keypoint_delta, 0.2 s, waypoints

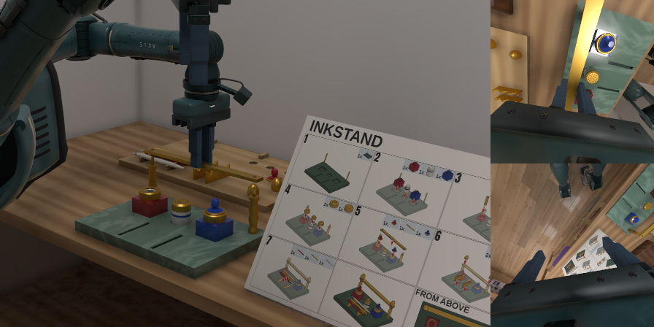R -60 211 1020, 0 100 0, -17 0 98, 110. L -68 482 1453, 1 100 -1, -63 0 -78, 19. Base. Camera 613, 1 32 95, 100 -3 0

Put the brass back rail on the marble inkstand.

R500500500 L501511499511501517487501488 B500501500
